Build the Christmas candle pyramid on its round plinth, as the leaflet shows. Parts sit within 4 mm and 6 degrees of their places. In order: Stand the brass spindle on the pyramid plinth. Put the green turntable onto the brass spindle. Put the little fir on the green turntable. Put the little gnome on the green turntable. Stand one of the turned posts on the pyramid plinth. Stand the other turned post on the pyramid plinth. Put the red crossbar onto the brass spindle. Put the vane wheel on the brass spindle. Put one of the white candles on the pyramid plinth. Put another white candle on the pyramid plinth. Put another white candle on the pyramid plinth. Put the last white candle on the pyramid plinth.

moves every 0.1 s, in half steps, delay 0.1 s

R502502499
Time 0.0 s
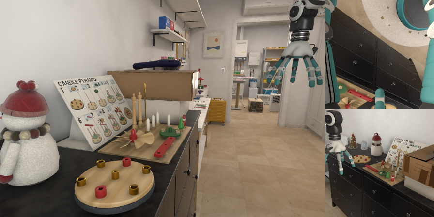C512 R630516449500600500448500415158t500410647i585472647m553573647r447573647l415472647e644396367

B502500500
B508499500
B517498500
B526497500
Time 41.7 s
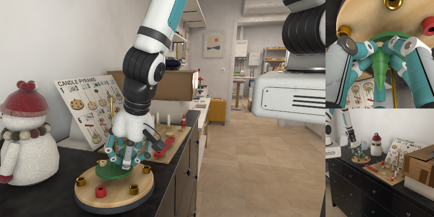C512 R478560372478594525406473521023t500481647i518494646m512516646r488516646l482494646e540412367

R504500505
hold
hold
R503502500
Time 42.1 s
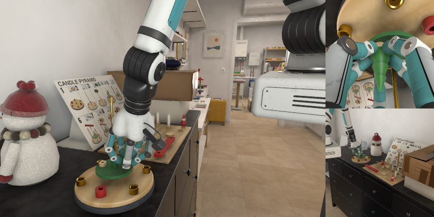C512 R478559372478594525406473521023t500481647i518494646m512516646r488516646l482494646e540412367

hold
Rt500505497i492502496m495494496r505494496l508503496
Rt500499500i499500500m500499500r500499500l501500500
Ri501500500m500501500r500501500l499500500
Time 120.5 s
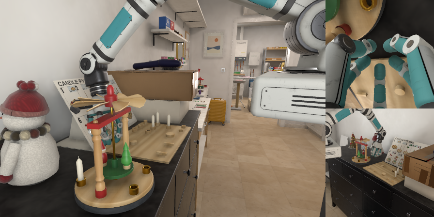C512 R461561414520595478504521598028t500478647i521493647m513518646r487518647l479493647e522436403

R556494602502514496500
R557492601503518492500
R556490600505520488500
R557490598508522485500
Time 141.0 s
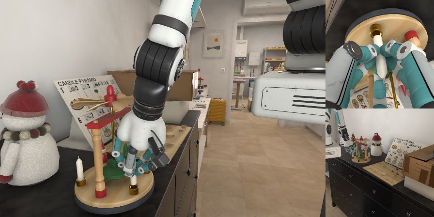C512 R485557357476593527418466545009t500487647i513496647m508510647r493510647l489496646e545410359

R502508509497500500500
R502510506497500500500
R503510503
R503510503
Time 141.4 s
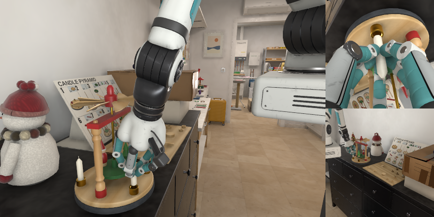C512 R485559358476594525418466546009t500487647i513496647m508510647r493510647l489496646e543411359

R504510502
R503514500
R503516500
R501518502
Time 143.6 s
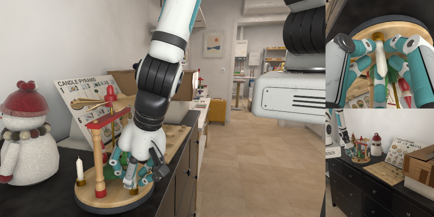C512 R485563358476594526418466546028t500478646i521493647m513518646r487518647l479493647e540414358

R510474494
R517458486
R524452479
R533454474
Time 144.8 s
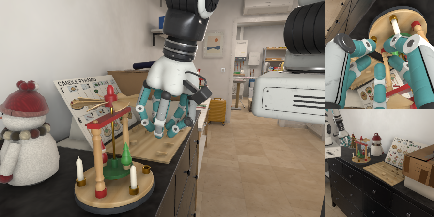C512 R503527357482596521415474547028t500478646i521493647m513518646r487518647l479493647e579393373

R509430584497502490500
R505438593497500490500
R504444597495496491500
R500452602495494494500
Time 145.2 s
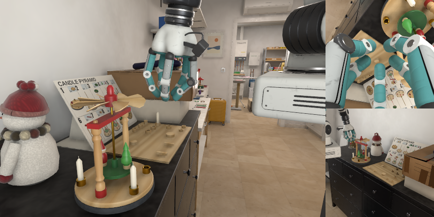C512 R505513375488598517414482548028t500478646i521493647m513518646r487518647l479493647e593391379

R499460606495492494500
R497468608496488495500
R494474610496486495500
R493482611497486497500
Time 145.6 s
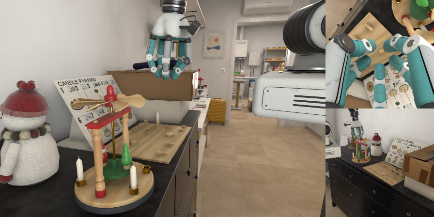C512 R504504396491599511410487541028t500478646i521493647m513518646r487518647l479493647e597391379

R494490613497486500500
R492498614497484503500
R492506614497484503500
R492514614500484503500
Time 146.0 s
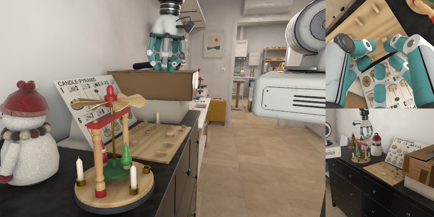C512 R503502419490599506406488531028t500478646i521493647m513518646r487518647l479493647e590391382

R492518614500482506500
R493524611501480507500
R494532610502482509500
R496538606501482510500
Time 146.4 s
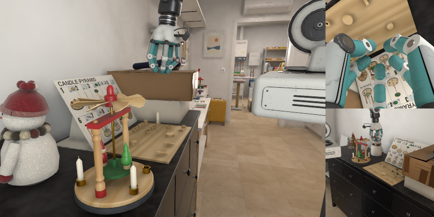C512 R500506443485599503403485518028t500478646i521493647m513518646r487518647l479493647e579393392

R495542605502480512500
R495546602505480512500
R496552600506482513500
R498556596506482516500
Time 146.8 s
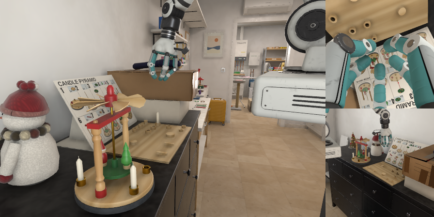C512 R498515465477597501403477504028t500478646i521493647m513518646r487518647l479493647e571399406

R498558593506482516500
R498562591507482515500
R498566591509482516500
R500570587509482516500
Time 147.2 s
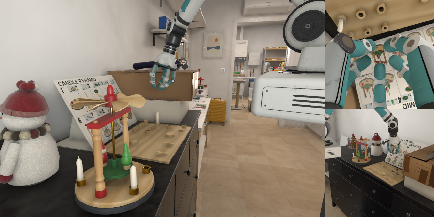C512 R497527485466594501406466489028t500478646i521493647m513518646r487518647l479493647e565408422

R500572584510484518500
R503576574509486516500
R505576559509488513500
R504570539506490510500
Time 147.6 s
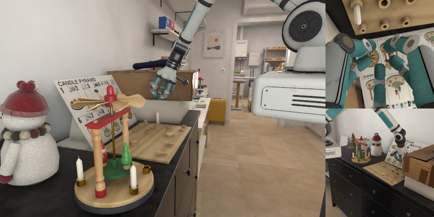C512 R497543502455590501413457476028t500478646i521493647m513518646r487518647l479493647e563421437

R501556517505494506500
R501538504504496505500
hold
hold
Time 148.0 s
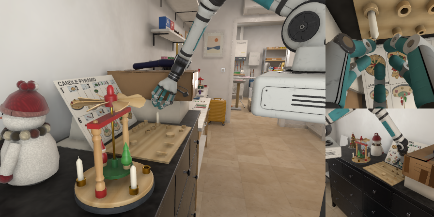C512 R497553506451587501416454471028t500478646i521493647m513518646r487518647l479493647e562427442

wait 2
R502502499
hold
R500502497
hold
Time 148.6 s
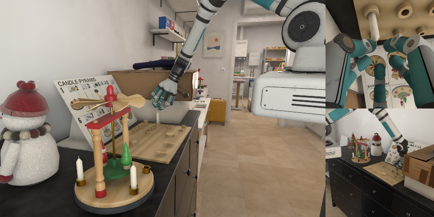C512 R497553506451587501416454471028t500478646i521493647m513518646r487518647l479493647e562427442

hold
hold
R502520499
R503538500499502498500
R501556502
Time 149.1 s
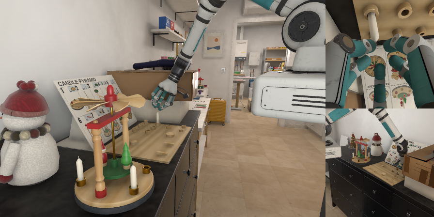C512 R497556506452587501416454471028t500478646i521493647m513518646r487518647l479493647e561429444

R501560502
R502552499
R502536499
R502520499
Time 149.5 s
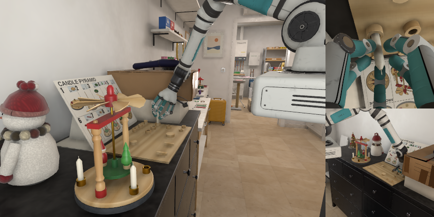C512 R497567507452588501416454472028t500478646i521493647m513518646r487518647l479493647e559436448

hold
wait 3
Rt500502500i498500500m499499500r501498500l502500500
Rt500505500i495501500m497497500r503496500l505501500
Rr503496500
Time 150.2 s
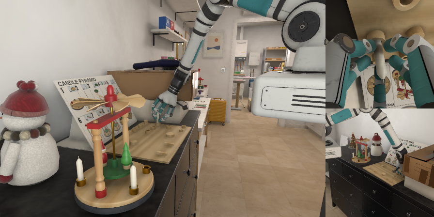C512 R497568507452588501416454472027t500479647i521493647m513517646r487518647l480493647e558437448

Rt500505500i495502500m497496500r503495500l505502500
Rt500505500i495502500m497496500r503495500l505502500
Rt500505500i495502500m497496500r503495500l505502500
Rt500505500i495502500m497496500r504495500l505502500
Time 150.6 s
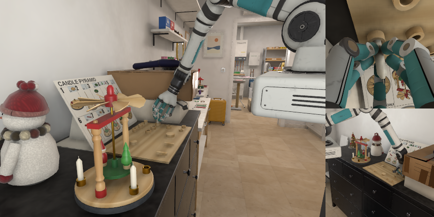C512 R497568507452588501416454472016t500485647i515495647m510513647r491513647l485495647e558437448

Rt500500499i495502500m497495500r501499499l506502500
Rt500499499i499500499m500500499l504501499
Rt500506496i492502495m495493495r507492494l507502495
Rt500512494i486505490m491488490r511486490l514504490
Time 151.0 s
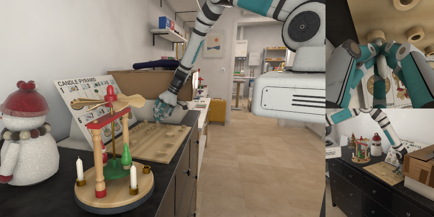C512 R497568507452588501416454472014t500485646i513496648m509512648r491512648l488496648e558437448

Rt500515493i480507487m488484488r513482487l518506487
R500498497i481506488
R500488497
R500478497
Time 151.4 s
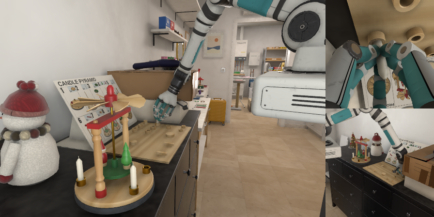C512 R497568507452588501416454472010t500488646i512496646m508511646r492510647l489497646e559436447

R500474494
R500476487
R500482469
R500484448
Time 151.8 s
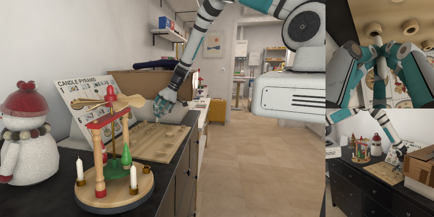C512 R496563505452588501416454472010t500488646i512496646m508511646r492510647l489497646e559431444

R498482423
R495480405
R496480396
R496482393
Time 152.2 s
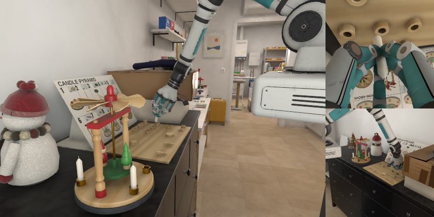C512 R495558488452588502416454472009t500488646i512496646m508511646r492510647l489497646e558421435

R497484392
R497486392
R497488392
R497490392t500513491i481505488r513484488l516505489
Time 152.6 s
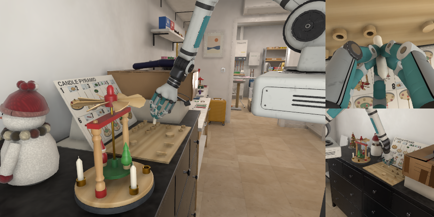C512 R494555465452588502416454472009t500488646i512496646m508511646r492510647l489497646e558412423

R500494392500494500500
R500498392500490500500
R499500393499486498500
R499502393499482496500
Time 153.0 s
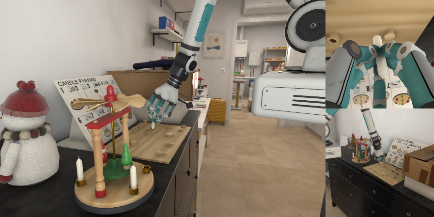C512 R493553441452588500417455468009t500488646i512496646m508511646r492510647l489496646e557407412

R499506393500476494500
R500510392499472493500
R499510393499472493500
R500512395500472494500
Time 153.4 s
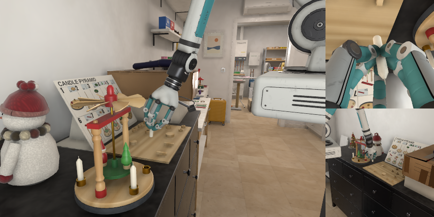C512 R493554418458590492422459453009t500488646i512496646m508511646r492510647l489496646e554405402

R499514393500470494500
R499514393502470493500
R498514402503474495500
R497512410502478496500t500514492i481504488m489486490l515505490
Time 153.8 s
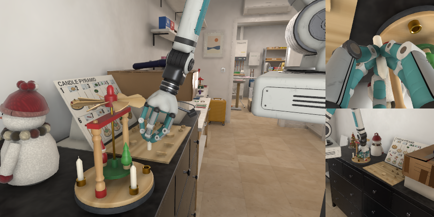C512 R491556395465593486431464436009t500488646i512496646m508511646r492510647l489496646e550405392

R499510428500484497500
R500508448499488498500
R504506473
hold
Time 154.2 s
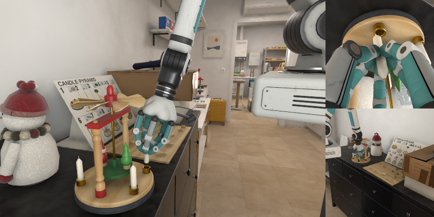C512 R490557381469593483438466429009t500488646i512496646m508511646r492510647l489496646e548405387

hold
hold
hold
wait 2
R506504500
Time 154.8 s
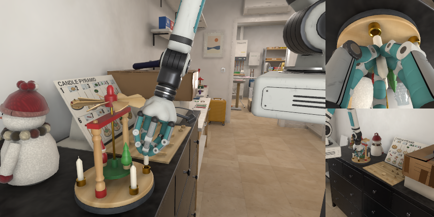C512 R490557381469593482438466429009t500488646i512496646m508511646r492510647l489496646e548405387

hold
hold
hold
R501508504496500498500
R499512508493500498500
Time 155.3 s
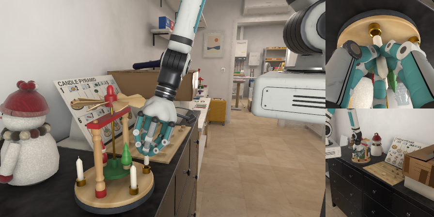C512 R491557381469593482438466429009t500488646i512496646m508511646r492510647l489496646e547406387

R502514509494500500500t500515491m489487490l514505491
R504512502
R504512499
R503512500500500500500
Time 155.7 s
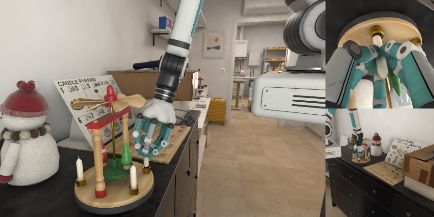C512 R490560382470593479438464430009t500488646i512496646m508511646r492510647l489496646e545408389

R504514502
R504518502
R504520499
R504518499
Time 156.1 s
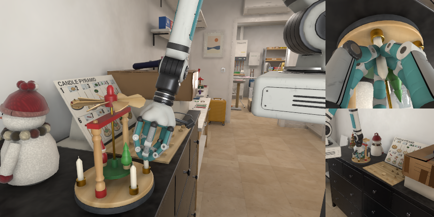C512 R490562382470593479438464431009t500488646i512496646m508511646r492510647l489496646e542410389

hold
hold
hold
Rt500511494i485503492m492490493r511488491l511503494
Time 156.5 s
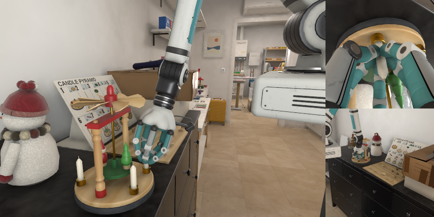C512 R490564382470593479438464431009t500488646i512496646m508511646r492510647l489497646e541410390

Rt500504498i495501497m497496498r504496497l504501498
Rt500499500i501500500m500501500r500501500l499500500
hold
Rt500499499m500501499r500500499
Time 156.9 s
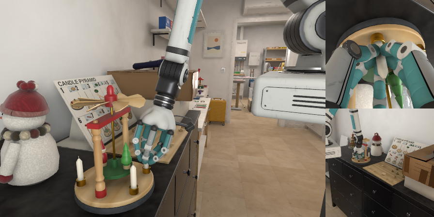C512 R490564382470593479438464430013t500486646i514496647m509512647r491511647l488496647e541410390

Ri500500499m500500499r500500499l499500499
Rt500497499i502499499m502502499r498502499l497499499
Rt500493500i507497499m504506499r495507499l492497499
Rt500492501i508497500m504506501r495508500l492497501
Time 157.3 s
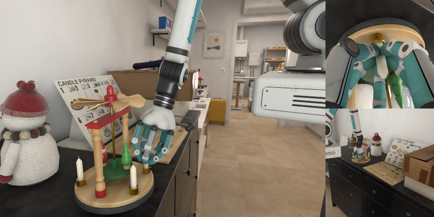C512 R490564382470593479438464430018t500483645i516495646m510514646r490513646l485495646e541410390

Rt500495501i506498500m503504501r497505500l494498501
R504500502i502499501r499502501
R510484505
R516468510
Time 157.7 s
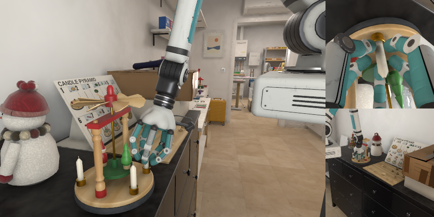C512 R491562382470593479438464430028t500478646i521493647m513518646r487518647l480493646e543409390

R520460512
R519462513
R522466523
R527470538
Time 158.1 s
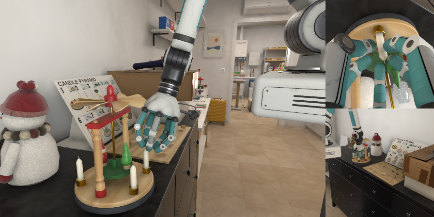C512 R494553386470593479438464430028t500478646i521493647m513518646r487518647l480493646e553403390

R534468555
R536464564
R531466558
R522476544
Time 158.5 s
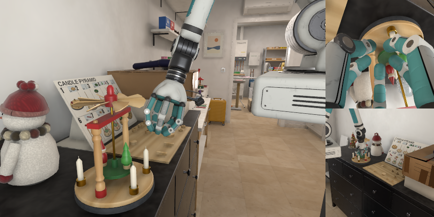C512 R501545398469593479438464431028t500478646i521493647m513518646r487518647l480493647e563398393

R509488523
R502498509
hold
hold
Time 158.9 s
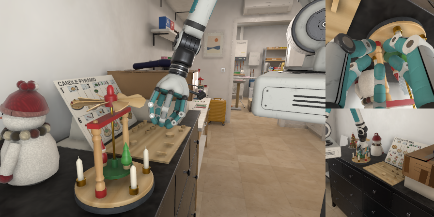C512 R501543401470593479438464430028t500478646i521493647m513518646r487518647l480493647e565398394

hold
hold
R503502500
hold
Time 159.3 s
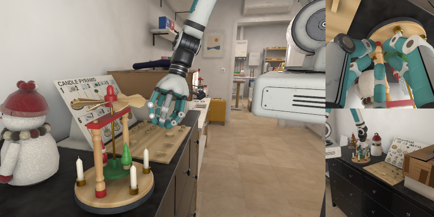C512 R501543401470593479438464430028t500478646i521493647m513518646r487518647l480493647e565398394

hold
hold
R503502500
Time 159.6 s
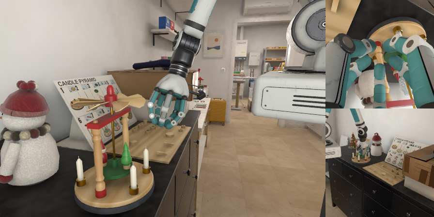C512 R501543401470593479438464430028t500478646i521493647m513518646r487518647l480493647e565398394

done
